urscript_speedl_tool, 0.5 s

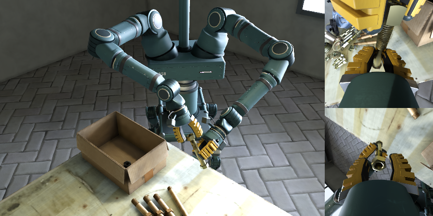R 84 742 885, 40 87 -30, -88 45 13, 46. L 120 812 863, -67 41 -62, -43 47 77, 16. Camera 933, -2 57 82, 100 3 0

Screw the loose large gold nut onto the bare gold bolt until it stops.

speedl(in_tool([0.000, 0.000, 0.000, 0.00, 0.00, 0.00]), a=5) # right
rq_move(199) # right
speedl(in_tool([0.000, 0.000, 0.000, 0.00, 0.00, 0.00]), a=5) # left
rq_move(234) # left
